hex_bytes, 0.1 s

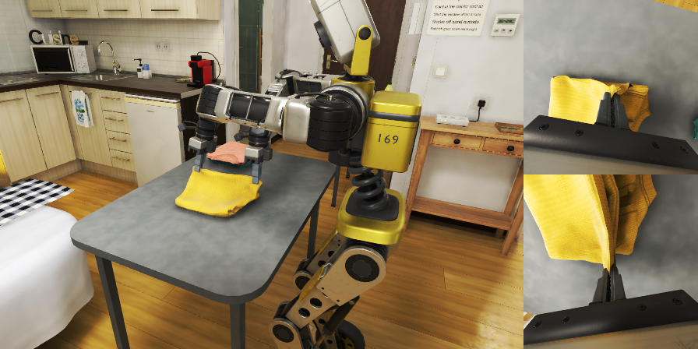R -9 458 972, -4 100 -8, 39 9 92, 3. L -220 459 1064, -22 97 -1, 38 10 92, 4. Base. Camera 545, 1 41 91, 100 -2 0

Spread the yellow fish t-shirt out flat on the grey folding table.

8057BA7AE81C802800FFF8157B97B1800800800FFF800800800
